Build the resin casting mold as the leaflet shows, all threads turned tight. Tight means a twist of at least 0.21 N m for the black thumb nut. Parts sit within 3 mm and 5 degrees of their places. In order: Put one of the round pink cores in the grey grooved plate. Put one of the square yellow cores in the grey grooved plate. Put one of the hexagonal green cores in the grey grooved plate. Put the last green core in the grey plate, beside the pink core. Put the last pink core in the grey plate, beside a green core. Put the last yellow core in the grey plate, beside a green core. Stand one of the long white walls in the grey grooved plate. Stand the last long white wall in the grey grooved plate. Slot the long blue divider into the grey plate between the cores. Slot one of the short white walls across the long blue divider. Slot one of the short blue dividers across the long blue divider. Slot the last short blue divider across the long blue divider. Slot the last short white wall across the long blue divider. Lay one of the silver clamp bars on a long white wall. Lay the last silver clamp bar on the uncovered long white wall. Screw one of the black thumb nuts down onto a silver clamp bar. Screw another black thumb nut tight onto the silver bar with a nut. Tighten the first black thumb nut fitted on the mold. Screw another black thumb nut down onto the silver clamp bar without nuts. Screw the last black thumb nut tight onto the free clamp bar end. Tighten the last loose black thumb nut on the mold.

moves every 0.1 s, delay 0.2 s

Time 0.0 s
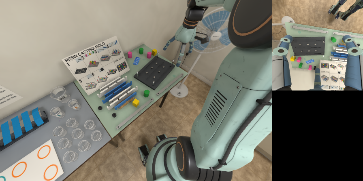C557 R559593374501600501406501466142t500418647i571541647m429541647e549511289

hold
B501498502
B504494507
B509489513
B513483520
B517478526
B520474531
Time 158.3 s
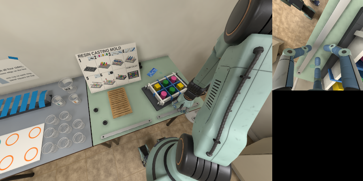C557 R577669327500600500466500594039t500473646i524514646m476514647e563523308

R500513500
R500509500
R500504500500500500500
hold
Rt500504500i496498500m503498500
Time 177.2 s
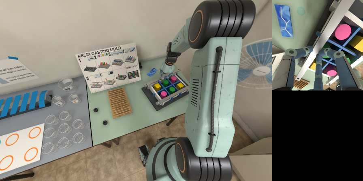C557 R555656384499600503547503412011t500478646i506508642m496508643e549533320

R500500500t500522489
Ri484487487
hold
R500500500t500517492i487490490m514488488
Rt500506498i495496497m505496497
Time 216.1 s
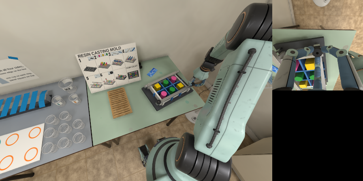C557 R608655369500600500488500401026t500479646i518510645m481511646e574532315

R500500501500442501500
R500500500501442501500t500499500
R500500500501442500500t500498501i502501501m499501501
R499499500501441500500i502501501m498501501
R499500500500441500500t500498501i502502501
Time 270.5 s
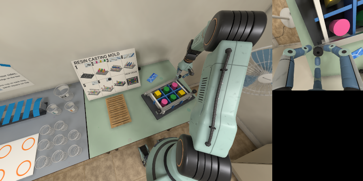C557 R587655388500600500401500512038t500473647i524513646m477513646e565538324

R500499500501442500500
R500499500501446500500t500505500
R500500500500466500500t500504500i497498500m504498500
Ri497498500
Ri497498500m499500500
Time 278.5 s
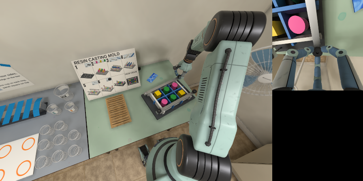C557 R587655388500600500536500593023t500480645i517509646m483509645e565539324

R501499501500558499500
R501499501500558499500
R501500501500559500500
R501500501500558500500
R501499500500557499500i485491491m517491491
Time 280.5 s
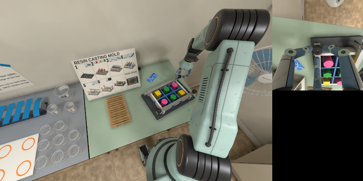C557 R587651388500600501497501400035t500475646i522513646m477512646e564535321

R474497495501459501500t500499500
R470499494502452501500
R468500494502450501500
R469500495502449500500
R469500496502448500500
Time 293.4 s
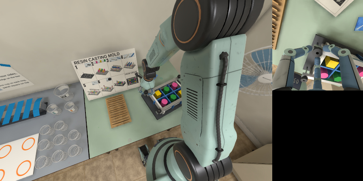C557 R519655351500600500584500555035t500474646i523513646m478513646e533521304

R500500500500442500500t500499500
R500500500500442501500
R500500500500441501500
R500500500501442500500
R500500500501442500500
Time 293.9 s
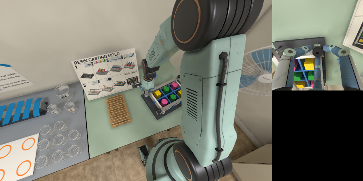C557 R519655351499600500489500599037t500473646i523513646m477513647e533521304

R500500500500442500500
R500500500500442500500
R500500500500442500500
R500500500500442500500
R500500500500442500500
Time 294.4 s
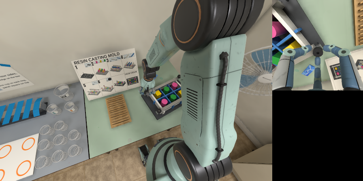C557 R518655351500600500406499535037t500473646i523513646m477513647e533521304

R500500500500442500500
R500500500500442500500
R500500500501443501500
R500500500501442501500t500504500i497498500m505497500
R500500500500442500500
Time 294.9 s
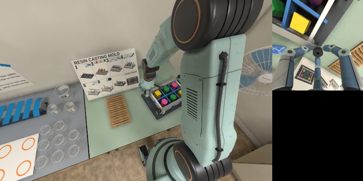C557 R518655351500600500427500432037t500473646i523513646m477513647e533521304

R500500500500446500500t500504501i497498501
R500500500500467500500t500504500i496498500m504498499
R500500500500488500500t500501500i499499500
Rt500505497i493496496m509495496
Rt500509495i488493493m514492493
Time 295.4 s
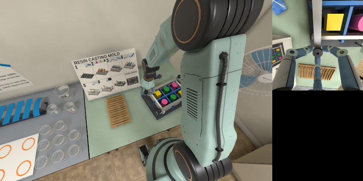C557 R518655351500600500502500400028t500478647i519511647m481511647e533521304

R500500500500505500500t500505498i493496497m509495496
R500499500500525500500t500505498i492496496m510494495
R500499500500546500500t500507498i490496496m512493494
R500499500500556500500t500508497i488496495
R500499500500558499500t500509496i486495493m514491492
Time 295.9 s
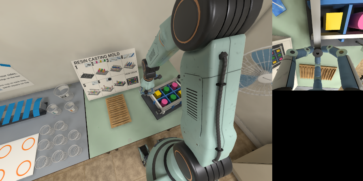C557 R518655351500600500477500403024t500480645i518509645m483510646e533521304

R500500500500559499500t500510495i484494492m516490491
R500499500500558500500t500512495i483493491m518489490
R500499501500558500500t500511495m517489490
R500499501499558500500
R500499501499558500500i482493491
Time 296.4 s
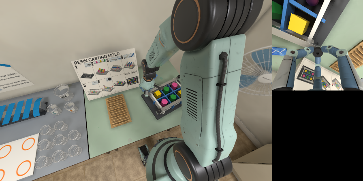C557 R518655351500600500403500476023t500481645i518509645m484510646e533521304

R500499501500558500500
R500499501500558500500
R500499501500558500500
R501499501500558500500
R501499501500558500500i482495491m516488490
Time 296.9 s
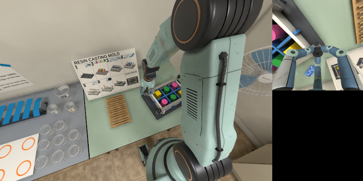C557 R518655351500600500435500576023t500480645i518508645m484510646e533521304

R501499500500558500500
R501499500500558500500
R501499500499558500500
R501499500499558500500
R501499500500558500500
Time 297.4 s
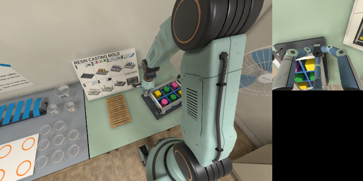C557 R518655351500600500538500593023t500480645i518508645m484509646e533521304

R501499500500558499500
R501499500500559499500
R500499500500558500500t500512494i482496492
R500499500500558500500
R501499500500559500500t500509496i487496494m513492493
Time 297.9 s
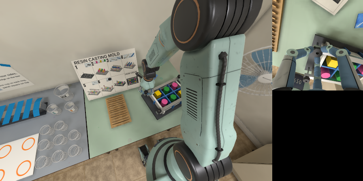C557 R519656351500600500600500508023t500480645i517509645m483509646e533521304

R500499500500557500500t500503499i496498498m505497498
R500499499500550500500t500499500i502500500m500501500
R500499500500509500500t500496500i503501500m498501500
R500500500500465500500t500496500i503502500m497501500
R500500500500446500500
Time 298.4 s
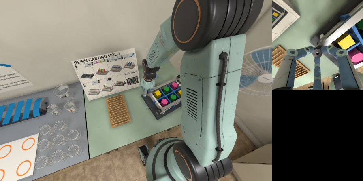C557 R518655351499600501564501423026t500479646i519509645m482510646e533521304

R500500500500442500500t500499500
R500500500500442500500
R500500500500442500500t500499501i501501501m498502500
R500500500500442500500t500498501i502502501
R500500500500442500500m498502500
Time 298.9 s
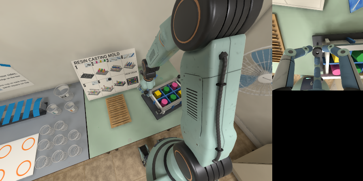C557 R518655351500600500599500513031t500476646i521511645m479511646e533521304

R500500500500442501500
R500500500500442501500t500499500m499501500
R501500500501442500500i501501500
R500500500501442500500
R500500500500442500500
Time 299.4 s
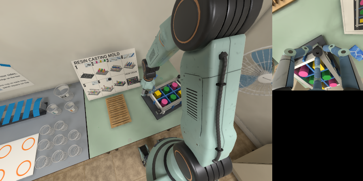C557 R518655351500600500533500595036t500473647i523513646m477513646e533521304

R500500500500442500500
R500500500500442500500
R500500500500441500500
R500500500500442500500
R500500500500442500500
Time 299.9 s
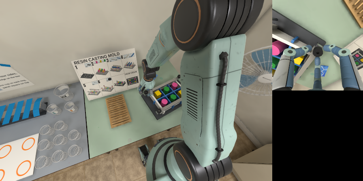C557 R518655351500600500430500572037t500473647i523513646m477513646e533521304

R500500500500443500500
R500500500500442500500
R500500500500442500500
R500500500500442501500
R500500500500441501500
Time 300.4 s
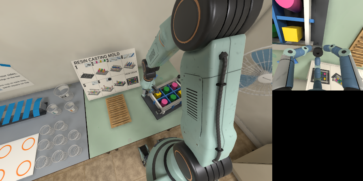C557 R519655351500600500404500471037t500473647i523513646m477513646e533521304

R500500500501441500500t500505500i497498500m504498500
R500500500501442500500
R500500500500447500500t500505500i497498500
R500500500500467500500t500504500i496498500m504498500
R500500500500489500500
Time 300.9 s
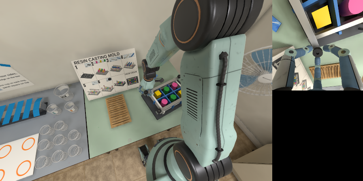C557 R519655351500600500483500401031t500477647i521512646m479512646e533521304

R500500500500498500500t500502499i498499499m502499499
Rt500507497i492496497m509495496
Rt500512494i487493493m514492492
R500500500500504500500t500512494i487492493m515491492
R500499500500525500500t500509496i491495495m512493494
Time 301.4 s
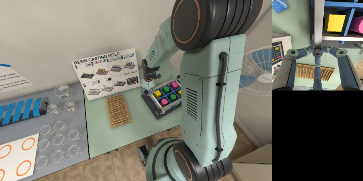C557 R519656351500600500502500400024t500480646i517510645m482510646e533521304

R500499500500546500500
R500499500500555500500t500509496i489496495m512492494
R500499500500558500500t500511496i487495494m513490493
R500499500500559500500t500512494i485494492m515489491
R500499500499558500500t500513494i484493492
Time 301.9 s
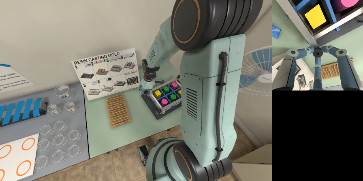C557 R519656351500600500430500429023t500481646i517509645m483511646e533521304

R499499500499558500500m515488491
R499499500500558499500i484494492
R500499501500558499500
R500499501500558500500
R500499501500558500500
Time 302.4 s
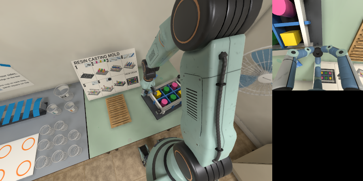C557 R518656351500600500405500531023t500481646i517509645m483511645e533521304

R500499501500558500500
R500499501500558500500
R500499501500558500500i483495492
R501499501500558500500
R501499501500559500500
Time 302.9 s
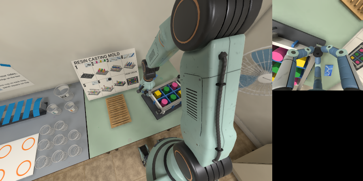C557 R518656351500600500483500599022t500481646i517508645m483511645e533521304

R501499501500558500500
R501499501500558500500
R501499501500558500500
R502499501499558500500
R502499500499558500500
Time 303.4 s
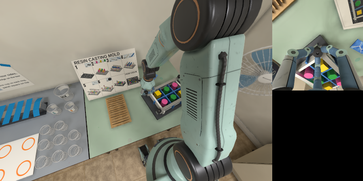C557 R518656351500600500581500559022t500481646i517509645m483510645e533521304

R501499500500558499500
R501499500500558499500
R501499499500558500500t500510496i488497495m511491494
R501499499500558500500t500503498i496499498m504497498
R501499499500550500500t500499500i501500500m499500500
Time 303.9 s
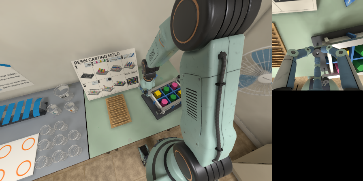C557 R518656351499600500589501455023t500480646i517509645m482510646e533521304

R500500499500511500500t500497500i503501500m498502500
R500500500500469500500t500496500i504502500m497502500
R500500500500450500500
R500500500500446500500i502501500
R500500500500446500500t500498500i501502500m499501500
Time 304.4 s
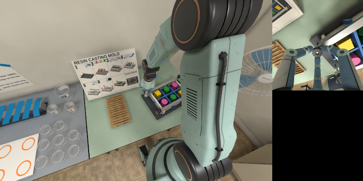C557 R519656351499600500590501456031t500476646i520510645m479512646e533521304

R500500500500446500500i502502501m499501500
R500500500500445500500i502502501m498501500
R500500500500446501500t500499500i502502501
R500500500500446501500
R500500500501447500500m499501501
